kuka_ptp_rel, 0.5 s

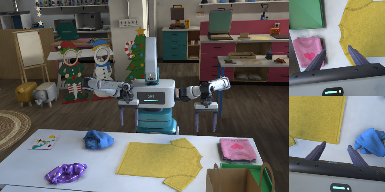R joints 124 37 -96 119 114 -89 81, 361 -120 918, 12 0 -99, 0 -100 0, 88. L joints 138 57 -122 90 112 -97 33, 466 373 954, 7 2 -100, 9 -100 -1, 88. Torso joints 196. Base. Camera 1930 280 1725, -92 -17 -35, -17 99 -4

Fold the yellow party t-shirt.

R: PTP_REL {A1 -1.84, A2 -0.75, A3 -2.70, A4 3.66, A5 -4.18, A6 4.28, A7 3.33}
R: GRIP(68.4)
L: PTP_REL {A1 2.73, A2 3.84, A3 -0.17, A4 21.26, A5 3.34, A6 2.92, A7 12.57}
L: GRIP(68.4)
SET_torso({t1 -0.9})
